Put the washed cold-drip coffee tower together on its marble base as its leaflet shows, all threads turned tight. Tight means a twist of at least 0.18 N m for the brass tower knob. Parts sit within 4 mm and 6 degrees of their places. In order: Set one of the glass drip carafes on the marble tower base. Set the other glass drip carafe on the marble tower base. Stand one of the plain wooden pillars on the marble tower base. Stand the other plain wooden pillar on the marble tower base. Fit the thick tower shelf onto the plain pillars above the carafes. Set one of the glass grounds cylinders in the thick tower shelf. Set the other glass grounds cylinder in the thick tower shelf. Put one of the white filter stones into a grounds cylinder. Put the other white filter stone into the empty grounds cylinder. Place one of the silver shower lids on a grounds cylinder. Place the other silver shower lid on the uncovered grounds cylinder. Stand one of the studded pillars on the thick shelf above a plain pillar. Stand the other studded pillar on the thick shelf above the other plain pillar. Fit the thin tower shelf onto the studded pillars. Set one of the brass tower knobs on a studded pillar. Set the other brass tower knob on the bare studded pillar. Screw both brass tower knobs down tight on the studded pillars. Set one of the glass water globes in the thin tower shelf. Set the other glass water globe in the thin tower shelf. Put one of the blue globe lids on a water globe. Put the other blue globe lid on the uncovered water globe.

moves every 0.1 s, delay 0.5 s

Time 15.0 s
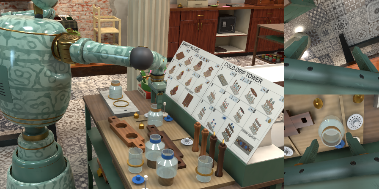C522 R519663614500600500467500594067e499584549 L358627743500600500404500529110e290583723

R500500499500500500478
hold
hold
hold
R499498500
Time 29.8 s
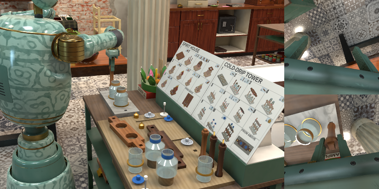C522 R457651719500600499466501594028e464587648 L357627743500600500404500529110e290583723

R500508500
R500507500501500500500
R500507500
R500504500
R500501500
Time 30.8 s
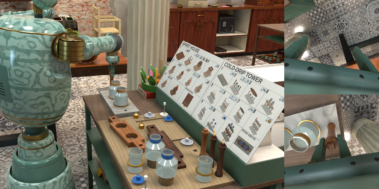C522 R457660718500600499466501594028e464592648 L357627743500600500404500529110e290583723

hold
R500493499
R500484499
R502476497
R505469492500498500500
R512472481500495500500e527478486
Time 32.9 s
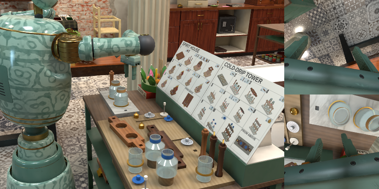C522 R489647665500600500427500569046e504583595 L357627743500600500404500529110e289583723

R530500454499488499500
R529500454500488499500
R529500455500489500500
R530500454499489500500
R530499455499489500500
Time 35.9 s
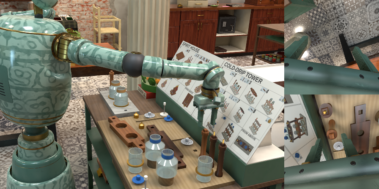C522 R565649537500600500406500466046e493587537 L357627743500600500404500529110e290583723

R499515500
R499521500
R499522500
R499519500
R500512500
R500506500
hold
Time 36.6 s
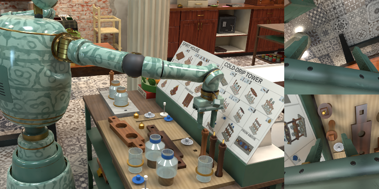C522 R564653537500600500406500466046e493588538 L357627743500600500404500529110e290583723

hold
R499499499500500500472
hold
R500500500
hold
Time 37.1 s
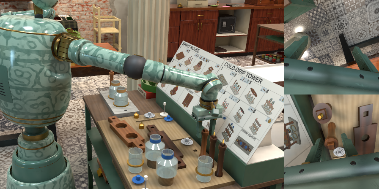C522 R564661537500600500406500466046e494590540 L358627743500600500404500529110e290583723

R500498500
R500490500
R499481501501501500500
R493474509500504500500
R485473518500507500500
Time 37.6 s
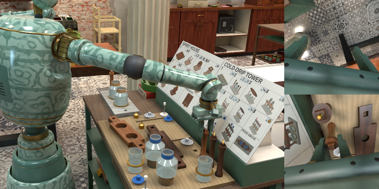C522 R564661537500600500406500466028e494590540 L357627743500600500404500529110e290583723

R476479528500511500500
R469485536500515501500
R466490540501517501500
R464493542501518501500
R465496542501518501500
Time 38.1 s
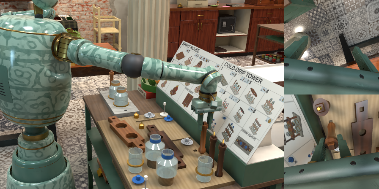C522 R562651541501600500404501472028e490586534 L358627743500600500404500529110e290583723

R465499542500517501500
R465499542500517502500
R464499543501518502500
R465499542501517501500
R465500542500517501500
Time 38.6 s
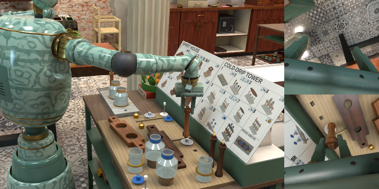C522 R547646561501600499400501499028e484583526 L358627743500600500404500529110e290583723

R465500542500517501500
R465500542501517501500
R465499542501518501500
R465499542500518501500
R465499542500517501500e517507529
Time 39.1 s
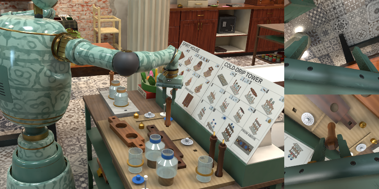C522 R528646587501600499406501534028e486583529 L357627743500600500404500529110e290583723

R466499541500517500500e517504534
R466498541500518500500
R466499540501518501500
R467499541501517500500
R467500541500517500500
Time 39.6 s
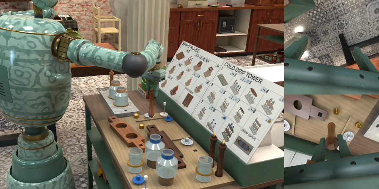C522 R512646608500600499420501560028e493587538 L357627743500600500404500529110e290583723

R469502538500516501500
R472503534501515501500
R477505527501512500500
R482507521501509500500
R487509514500506500500
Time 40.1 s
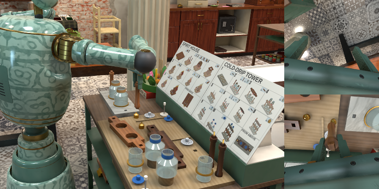C522 R493645634500600499446501584028e503590564 L358627743500600500404500529110e290583723

R492509509500504500500
R496505504
hold
hold
R500506500
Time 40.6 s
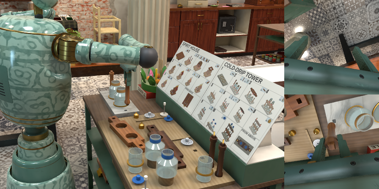C522 R482649649500600499465501593028e505591581 L357627743500600500404500529110e290583723

R500513500
R499514500
R499511500
R500509500
R500508500
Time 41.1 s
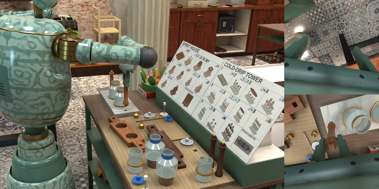C522 R481651650500600499466501594028e505592583 L357627743500600500404500529110e290583723

R499508499
R500508499
R500504500
hold
hold
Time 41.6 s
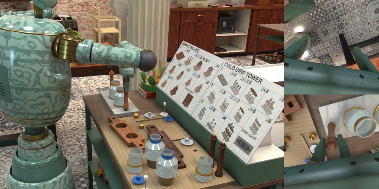C522 R481657650500600499466501594028e504596583 L357627743500600500404500529110e290583723

hold
R500500500500500500514
hold
hold
hold
R500495499
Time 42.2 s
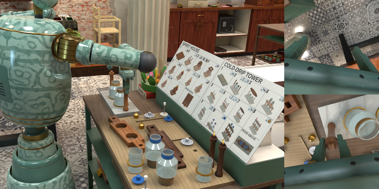C522 R481660650500600499466501594028e504598583 L358627743500600500404500529110e290583723

R500487499
R500480499
R499477499
R500479499
R500483500
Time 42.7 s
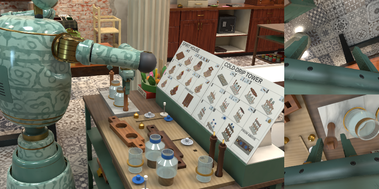C522 R481660650500600499466501594042e504598583 L358627743500600500404500529110e290583723

R500489500
hold
hold
hold
hold
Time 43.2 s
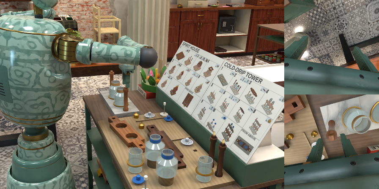C522 R481649650500600499466501594042e505591583 L357627743500600500404500529110e290583723

R499498499
R499493499e499488499 L499494499e500497499
R500485499e498474499 L499485499e500492499
R500480500e497467499 L499480498e501489499
R499482500e496469499 L500482499e501488499
R500488500e497477500 L501489500
Re499488500 L501497500
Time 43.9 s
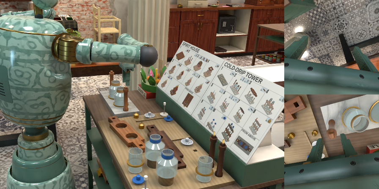C522 R481648650500600499466501594042e505590583 L358627743500600500404500529110e290583723

hold
R500500500
hold
hold
R501503491500494500540
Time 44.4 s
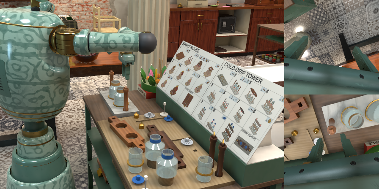C522 R481639650500600499466501594042e503576583 L357618742500600500404500529110e290578723

R502507482500487500540
R501509477500483500536
R501510475500482500500
R501511474500481500500
R502511475500481500500
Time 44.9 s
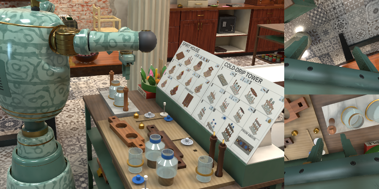C522 R481640650500600499465501594045e503575581 L357619743500600500404500529110e290578723

R502512475500482500500
R502513474500482500500
R502513473500481500500
R501513474500481501500
R501513475500481501500
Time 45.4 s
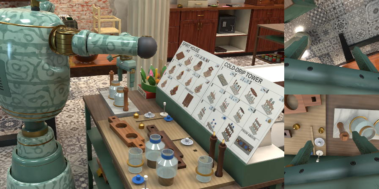C522 R481645637500600499436501577096e503580568 L357619743500600500404500529110e290578723

R502513474500481500500
R502513474500482499500
R502514474500482500500
R502513475500481500500
R502513475500481500500
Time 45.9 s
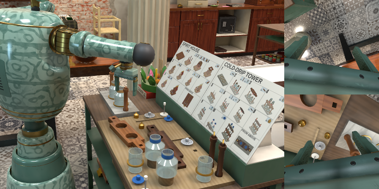C522 R482652624500600500415500553096e500583556 L357619742500600500404500529110e290578723

R501513475500482500500
R501513474500481500500
R502513474500481500500
R502514475500481500500
R502513475501482500500
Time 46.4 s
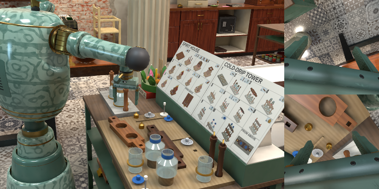C522 R482659610500600500402500520096e495583542 L357619742500600500404500529110e290578723

R502513475501482500500
R502514476500483500500
R501515479500485500500
R500514485500489500500
R501512491500493499500
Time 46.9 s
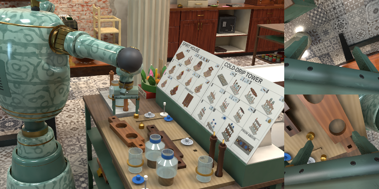C522 R483668594499600500402499480096e486580529 L357619742500600500404500529110e290578723

R500507496
R500502499500499500500
hold
hold
hold
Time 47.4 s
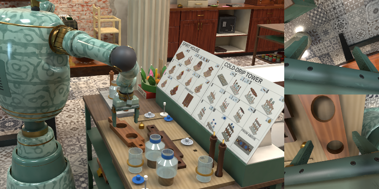C522 R483675584499600500410499456096e483578525 L357619742500600500404500529110e290578723

hold
hold
R500500501
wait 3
R501505500
R502512500500500499500
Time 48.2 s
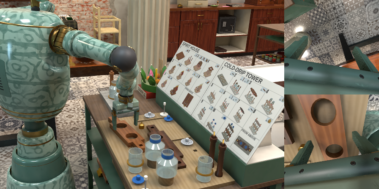C522 R483677583499600500412499453096e483579525 L357619742500600500404500529110e290578723

R502516499
R501517499
R500514500
R500509500
R500504500
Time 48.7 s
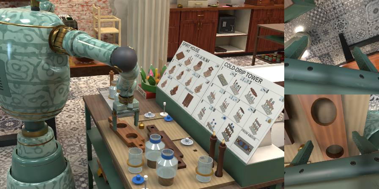C522 R484680583500600500411500454096e484580527 L357619742500600500404500529110e290578723

hold
hold
R500500500500500500472
hold
hold
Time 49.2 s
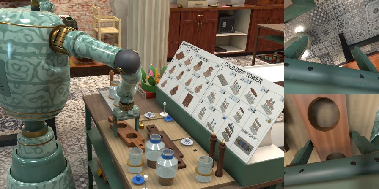C522 R484686583500600500412500453096e487582530 L357619742500600500404500529110e290578723

hold
R500498500
R499491501
R499482503
R496474511500501499500
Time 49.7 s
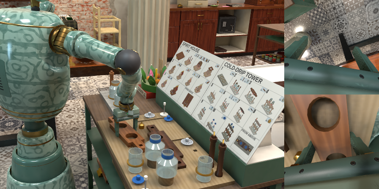C522 R484686583500600500412500453079e487583530 L357619742500600500404500529110e290578723

R493470519
R490468528499501500500
R488468535500502501500
R487467538500502500500
R487467537500501500500e517504530
R487467537500501500500
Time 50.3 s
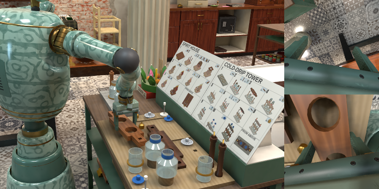C522 R483676588501600500411501454079e486581528 L357619742500600500404500529110e290578723

R487467537500502500500
R484469537500502501500
R482471537500502500500
R480478540500502500500
R479488543501502500500
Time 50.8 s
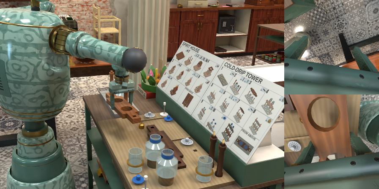C522 R477658608501600499409500458079e495583542 L357619742500600500404500529110e290578723

R478495545501502501500
R477499544500503501500
R479500541
R482500536501502500500
R485501531
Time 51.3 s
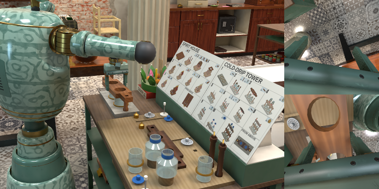C522 R469646628501600498408500461079e502582563 L357619742500600500404500529110e290578723

R488501525501501500500
R491501518501501500500
R494500512
R497499506
hold
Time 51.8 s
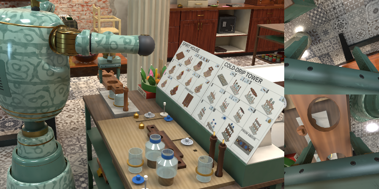C522 R458646652500600498406500465079e501582596 L357619743500600500404500529110e290578723

hold
hold
hold
hold
R500499499
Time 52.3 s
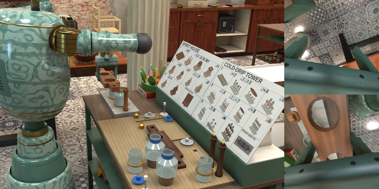C522 R455646658500600499406500466079e499582603 L357619743500600500404500529110e290578723

hold
R500499499
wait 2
R507500516
R514500532501501501500
R516500537
R515500533
R513499529
R511499526
R509500522501500500500
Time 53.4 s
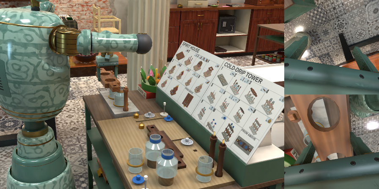C522 R458646663500600499406500466079e498583605 L357619742500600500404500529110e290578723

R508500519
R506499514
R504499509501500500500
R502504504
R500509501
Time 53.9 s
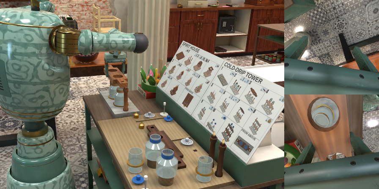C522 R465647678499600499406499467079e495584613 L357619743500600500404500529110e290578723

R500510499
R500508499
R500507500
R499506500
R499503499
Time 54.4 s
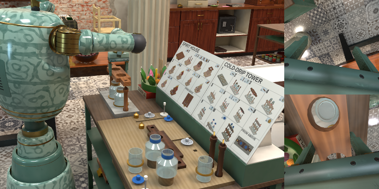C522 R469648684499600501406499467079e493585616 L357619743500600500404500529110e290578723

hold
R500499500
R500499500501500500500
hold
hold
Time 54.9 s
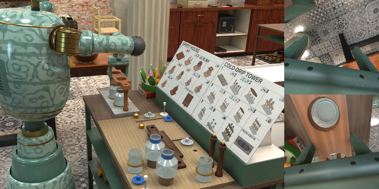C522 R469653684499600501406499467079e492588617 L357619743500600500404500529110e290578723

R500500500501500500513
hold
hold
hold
hold
hold
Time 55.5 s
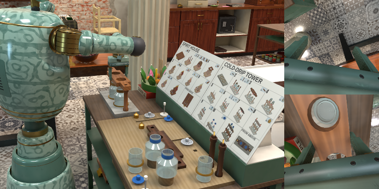C522 R469653684500600501406500467079e492589616 L357619743500600500404500529110e290578723

R499490499
R500481497
R503477488500498500500
R507479476499495500500
R511487463499493500500
R513496453500492500478
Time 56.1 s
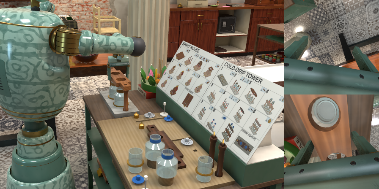C522 R469653684499600501406500467092e492588616 L357619743500600500404500529110e290578723

R514500448500491500500
R514500448499491500500
R514500447499491500500
R514501448499491500500
R514501447499490500500
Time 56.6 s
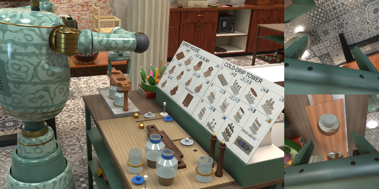C522 R471644675500600501408500461092e497583607 L357619743500600500404500529110e290578723

R514501447499490500500
R514503449499491500500
R514505448499491499500
R514506448499491499500
R514507449499491500500
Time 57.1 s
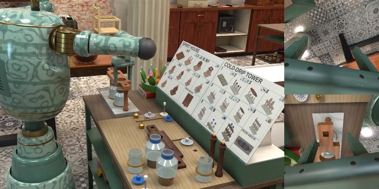C522 R477644647499600502416500446070e503583579 L357619743500600500404500529110e290578723

R514507450499491500500
R514506449500491500500
R513506449500491500500
R511507449499490500500
R509507449499490499500
